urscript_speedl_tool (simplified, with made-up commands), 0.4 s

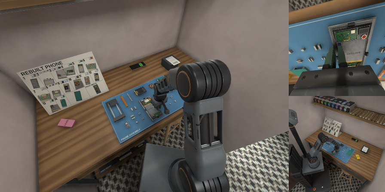R 92 659 412, 0 100 0, -86 0 -51, 10. Base. Head 10 53. Camera 695, 0 80 61, 100 0 0

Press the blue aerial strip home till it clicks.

speedl(in_tool([-0.009, 0.000, -0.034, 0.00, 0.00, -0.08]), a=5)
rq_move(119)
set_base([0.000, 0.000, 0.000])
set_head([0.00, 0.00])
